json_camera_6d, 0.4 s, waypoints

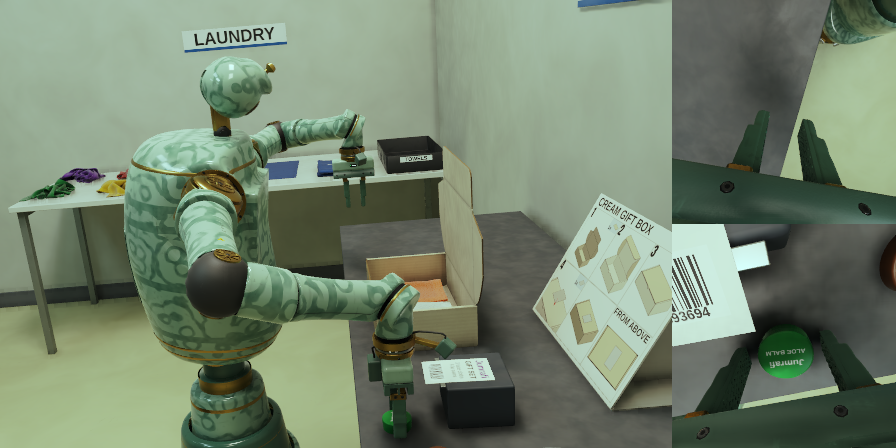R 104 324 1100, 7 96 27, 1 27 -96, 68. L 55 -61 1804, 8 96 27, -100 8 1, 30. Base. Camera 638, -8 -96 -27
{"right": {"position": [0.104, 0.324, 1.100], "rotation": [0.998, -0.066, -0.012, 0.006, 0.268, -0.963], "gripper": 0.068}, "left": {"position": [0.055, -0.061, 1.804], "rotation": [0.014, 0.265, -0.964, -0.997, 0.081, 0.008], "gripper": 0.030}, "base": [0.000, 0.000, 0.000]}

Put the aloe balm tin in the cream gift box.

{"right": {"position": [0.104, 0.324, 1.100], "rotation": [0.997, -0.071, -0.014, 0.006, 0.274, -0.962], "gripper": 0.058}, "left": {"position": [0.055, -0.060, 1.804], "rotation": [0.014, 0.265, -0.964, -0.997, 0.081, 0.008], "gripper": 0.030}, "base": [0.000, 0.000, 0.000]}
